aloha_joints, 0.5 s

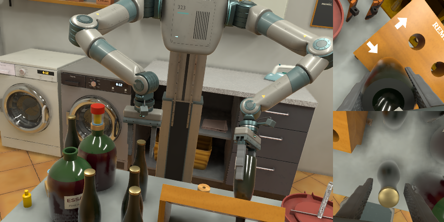R joints 77 26 -104 86 -101 70 63, 633 -132 201, 0 0 -100, 0 -100 0, 65. L joints 78 39 -124 102 14 -50 -19, 689 235 179, 67 -5 -74, 57 -60 56, 69. Torso joints 923. Base. Camera 1573 -10 744, -93 -4 -37, -8 99 9
[1.359, 0.683, -2.159, 1.778, 0.236, -0.871, -0.335, 0.54, 1.344, 0.456, -1.808, 1.500, -1.767, 1.222, 1.103, 0.51, 0.923, 0.000, 0.000, 0.000]

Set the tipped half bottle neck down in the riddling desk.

[1.359, 0.683, -2.159, 1.776, 0.238, -0.868, -0.336, 0.70, 1.344, 0.454, -1.808, 1.498, -1.766, 1.223, 1.102, 0.12, 0.923, 0.000, 0.000, 0.000]
